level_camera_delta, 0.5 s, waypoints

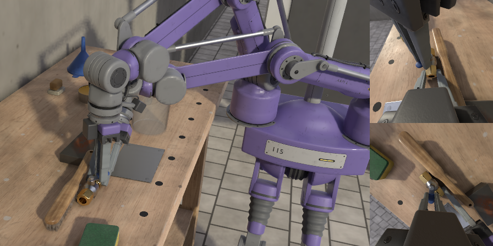R -128 587 857, -3 100 -2, -51 0 86, 14. L -140 620 882, -18 69 -70, -98 -3 22, 26. Camera 641, 4 46 89, 100 -9 0

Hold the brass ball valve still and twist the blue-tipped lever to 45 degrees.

R501500499500501500512 L499501501500499500515
